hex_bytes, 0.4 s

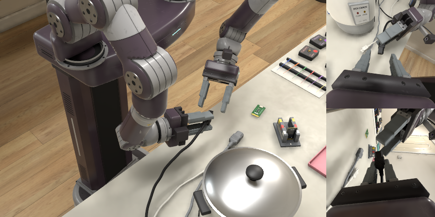R 120 855 802, 92 15 37, 6 -97 24, 25. L 139 851 858, -28 60 -75, -93 2 36, 55. Base. Camera 976, 0 71 71, 100 0 0

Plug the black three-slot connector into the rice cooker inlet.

7787B874884770DA33FF87E98194B06A06D99216A4800800800
